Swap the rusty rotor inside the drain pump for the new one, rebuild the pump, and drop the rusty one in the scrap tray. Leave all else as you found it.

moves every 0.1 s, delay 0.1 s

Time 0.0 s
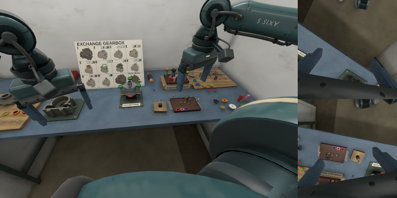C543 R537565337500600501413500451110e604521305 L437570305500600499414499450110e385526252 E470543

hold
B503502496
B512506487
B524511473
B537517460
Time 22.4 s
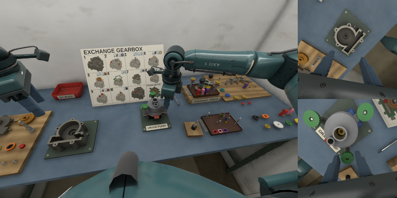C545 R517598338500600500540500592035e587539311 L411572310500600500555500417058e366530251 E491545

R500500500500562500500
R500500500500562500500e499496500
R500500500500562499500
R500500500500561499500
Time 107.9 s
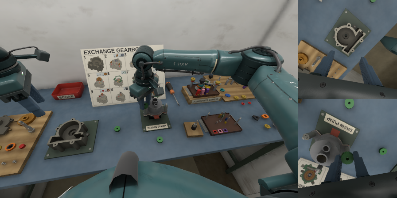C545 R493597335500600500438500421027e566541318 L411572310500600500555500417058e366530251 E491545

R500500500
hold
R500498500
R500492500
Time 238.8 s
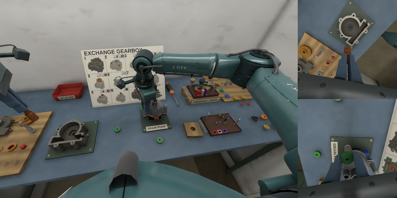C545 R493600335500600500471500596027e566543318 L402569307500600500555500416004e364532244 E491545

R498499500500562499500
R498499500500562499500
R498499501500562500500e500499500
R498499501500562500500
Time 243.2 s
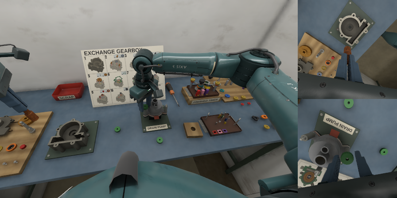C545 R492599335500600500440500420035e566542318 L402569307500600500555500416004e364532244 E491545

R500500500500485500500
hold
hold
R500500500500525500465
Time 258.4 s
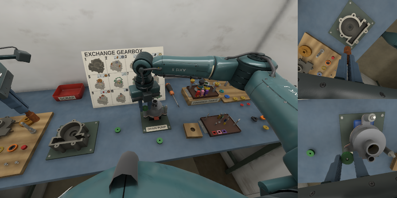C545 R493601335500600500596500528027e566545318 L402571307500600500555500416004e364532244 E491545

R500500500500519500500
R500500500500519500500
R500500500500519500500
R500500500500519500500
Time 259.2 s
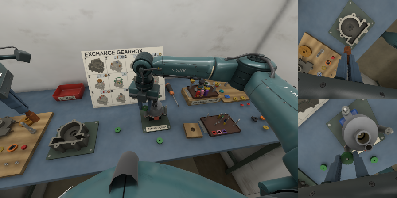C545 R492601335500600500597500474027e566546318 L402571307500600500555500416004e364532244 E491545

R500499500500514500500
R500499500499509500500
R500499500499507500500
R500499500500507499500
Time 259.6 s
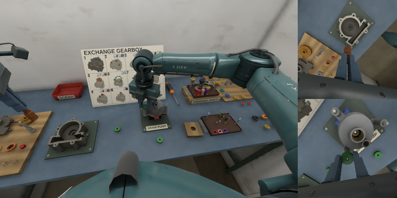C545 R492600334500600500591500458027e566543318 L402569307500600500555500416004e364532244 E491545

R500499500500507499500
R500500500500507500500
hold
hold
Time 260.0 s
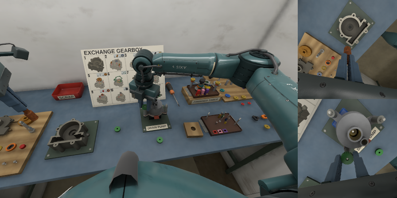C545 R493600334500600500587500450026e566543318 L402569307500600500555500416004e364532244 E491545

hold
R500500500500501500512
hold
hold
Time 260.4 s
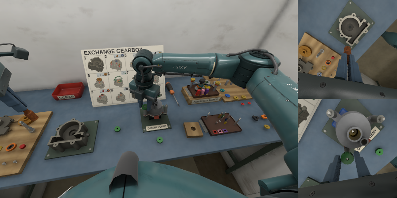C545 R492600335500600500586500450035e566543318 L402569307500600500555500416004e364532244 E491545

hold
R500495500
R500488500
R498483499500493500500
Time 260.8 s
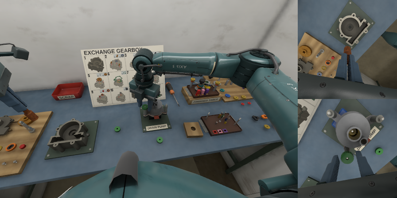C545 R492598335500600500586500449038e566543318 L402569307500600500555500416004e364532244 E491545

R493485497500482500500
R486491494500472500500
R477499491500465500500
R471505489500462500500
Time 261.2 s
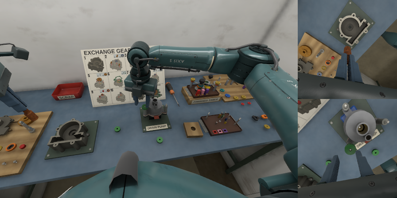C545 R489593333500600500597500476038e564540319 L402569307500600500555500416004e364532244 E491545

R468510488500461500500
R468513488500461501500
R469514488500461501500
R471516489500461501500
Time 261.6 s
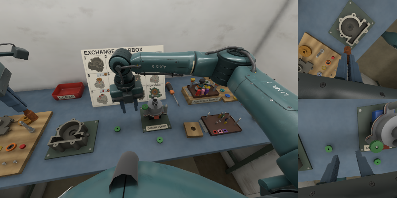C545 R475597328500600500595500531038e552542319 L402569307500600500555500416004e364532244 E491545

R474518490501461501500
R477521491501461501500
R480522492500461500500
R483525493500461500500
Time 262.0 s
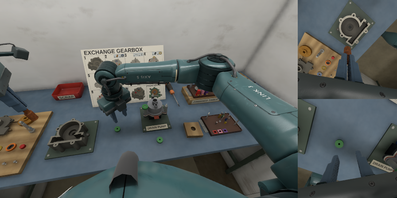C545 R465605324500600500564500577038e541545318 L402569307500600500555500416004e364532244 E491545

R487527495500461501500
R491528496500465501500
R495523498500472501500
R498516499500481500500
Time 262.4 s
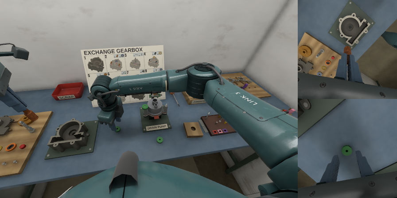C545 R460616322500600500517500599038e535551317 L402569307500600500555500416004e364532244 E491545

hold
R500502500
hold
hold
R501506500
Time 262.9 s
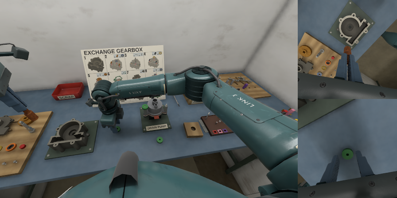C545 R459619322500600500505500600038e534553316 L402569307500600500555500416004e364532244 E491545

R501511500
R501514500
R500511500
R500507500
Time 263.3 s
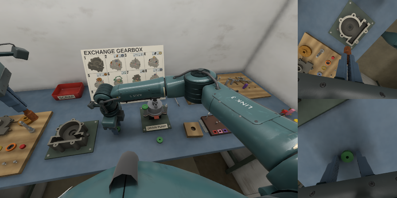C545 R460624322500600500505500600038e534555316 L402569307500600500555500416004e364532244 E491545

hold
hold
hold
R500500500500500501462
hold
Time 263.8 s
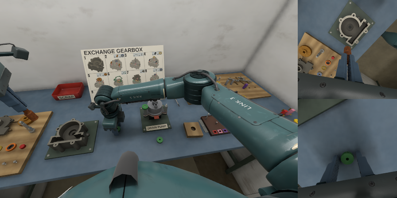C545 R460625322500600500505500600038e533556316 L402569307500600500555500416004e364532244 E491545

hold
hold
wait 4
R500497500
R500493500500498500500
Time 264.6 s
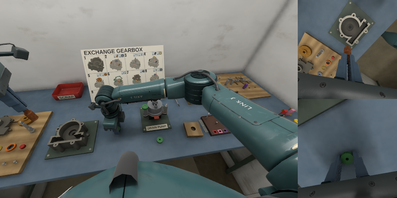C545 R460625322499600500505500600026e534556316 L402569307500600500555500416004e364532244 E491545

R500483501500490500500
R502472502500480500500
R505461505500471500500
R510457508500464500500
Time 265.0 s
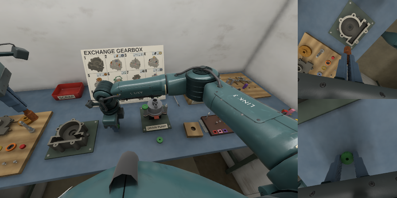C545 R460618322499600500491500600026e535552316 L402569307500600500555500416004e364532244 E491545

R515458512499460500500
R519463515499459500500
R524470520500460500500
R529476523500460500500
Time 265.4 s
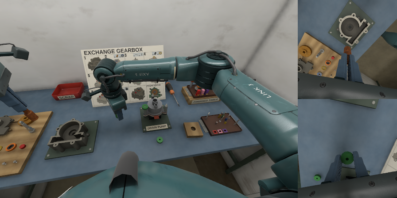C545 R466601327500600500441500581026e541542319 L402569307500600500555500416004e364532244 E491545

R534482527500459500500
R538487531500459500500
R542491534500460500500
R544495535500461500500
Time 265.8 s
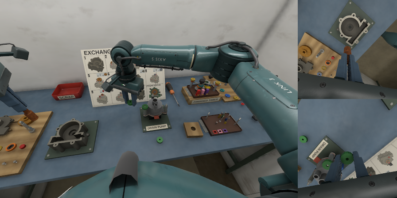C545 R479593338500600500406500535026e553538319 L402569307500600500555500416004e364532244 E491545

R543499535500461500500
R540502533500462500500
R530507524500467500500
R518512514500475500500
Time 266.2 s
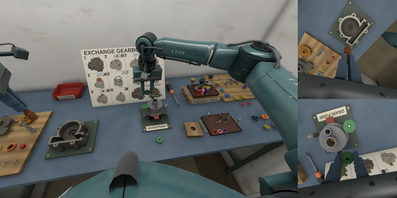C545 R497592352500600499402500481026e565539318 L402569307500600500555500416004e364532244 E491545

R507510505500486500500
hold
hold
hold
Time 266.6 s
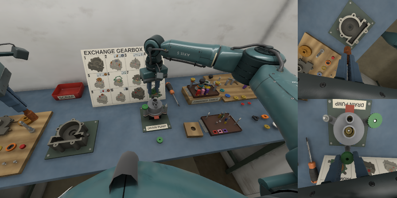C545 R502595355500600499409500459026e567540318 L402569307500600500555500416004e364532244 E491545

hold
R499501500
R499502500
R499504500
R500505500
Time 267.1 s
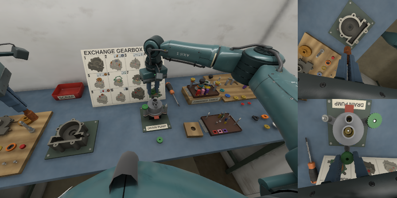C545 R502596355500600499409500459026e567541318 L402569307500600500555500416004e364532244 E491545

R500506500
R500505500
R500505499
hold
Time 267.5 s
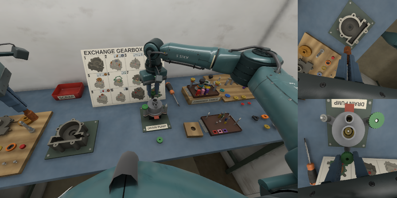C545 R502598355500600499409500459026e567542318 L402569307500600500555500416004e364532244 E491545

R500501499
hold
hold
R500500499500524500500
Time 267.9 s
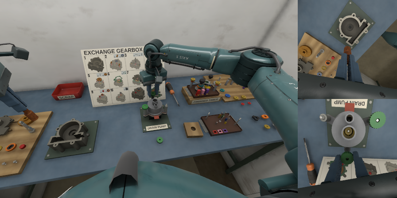C545 R502599355500600500409500459026e567542318 L402569307500600500555500416004e364532244 E491545

R500500499500549500500
R499501499500562500500e501496500
R499501499500562500500
R499501499500562500500
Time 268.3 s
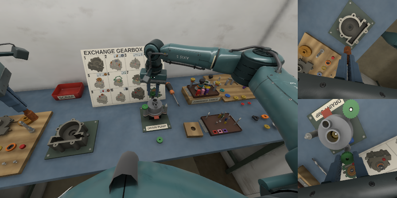C545 R502599356500600500403500523026e567541318 L402569307500600500555500416004e364532244 E491545

R499501499499562499500
R499501499499563499500
R499501499500563499500
R499501500500563499500
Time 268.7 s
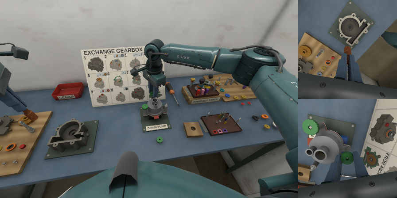C545 R502599356499600500457500590026e567541318 L402569307500600500555500416004e364532244 E491545

R498501500499562499500
R498501500499562500500
R498501500500563500500
R498501500500563500500
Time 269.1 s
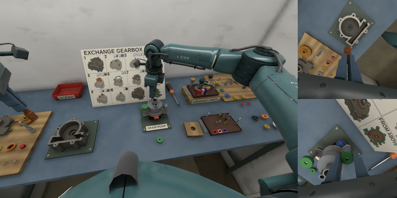C545 R502599355500600501542500591026e567541318 L402569307500600500555500416004e364532244 E491545

R499501501500563500500
R499501501500562500500
R499500501499562500500
R499500501499563500500
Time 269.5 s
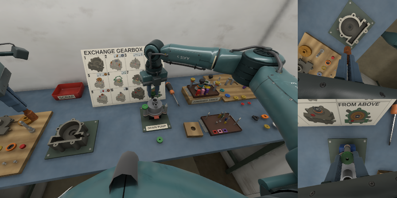C545 R502599355500600501597500525026e568541318 L402569307500600500555500416004e364532244 E491545

R499500501500563499500
R499500501500563499500
R500500501500563499500
R500500501500563499500
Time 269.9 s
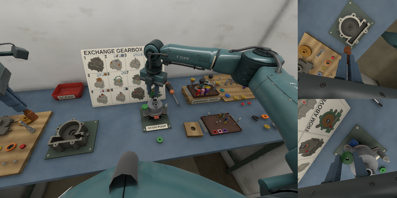C545 R502599355500600500580500440026e567542318 L402569307500600500555500416004e364532244 E491545

R500500501500563499500
R500500501499562499500
R500500500499558499500
R500500500499538499500
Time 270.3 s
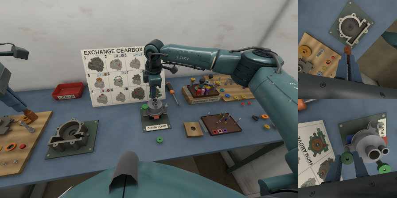C545 R502599355500600500504500400026e567542318 L402569307500600500555500416004e364532244 E491545

hold
hold
hold
R500500500499476500510
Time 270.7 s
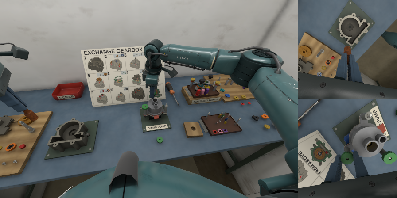C545 R502599355500600500482500402026e567542318 L402569307500600500555500416004e364532244 E491545

R500500500499451500509
R500500500500439500500
R500500500500438500500
R501500500500438501500
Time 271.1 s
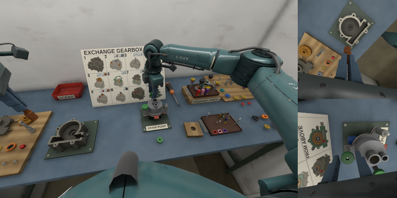C545 R502599355500600501546500411035e567542318 L402569307500600500555500416004e364532244 E491545

R500500500500438501500e501496500
R500500500500438500500
R500500500500438500500
R500500500500438500500
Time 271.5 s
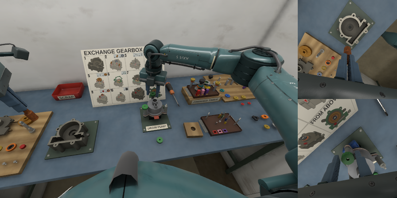C545 R502599355500600500598500479035e567542318 L402569307500600500555500416004e364532244 E491545

R500500500500438501500
R500500500500438501500
R500500500500438501500
R500500500500439501500
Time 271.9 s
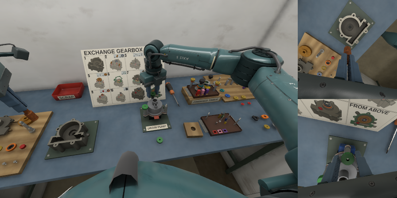C545 R502599355500600500578500562035e567542318 L402569307500600500555500416004e364532244 E491545

R500500500500438500500
R500500500500438500500
R500500500500438501500
R500500500500438501500
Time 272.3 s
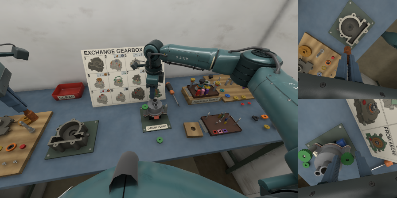C545 R502599355500600500501500600035e567542318 L402569307500600500555500416004e364532244 E491545

R500500500500438501500
R500500499500438501500
R500500500500439501500e500498500
R500500500500439500500
